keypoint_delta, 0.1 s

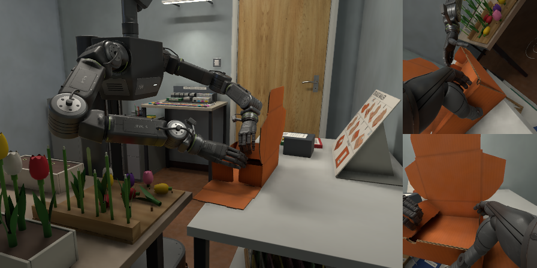R 86 297 903, 49 68 54, 82 -15 -55, 81, tips 12 -24 95, 18 103 95, 3 104 96, -10 104 93, -24 99 77. L 173 318 1071, 14 97 -19, 44 11 89, 53, tips 12 -7 104, 18 -72 105, 4 -72 105, -10 -70 102, -24 -71 92. Base. Camera 413, 0 23 97, 100 0 0

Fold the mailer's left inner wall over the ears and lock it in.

R500502500501500500501499500t498501500i500500500m495500499r505497501l500501499 L497506491503495512515509531t502491500i499504501m500504500r500504500l500504500 B500500500
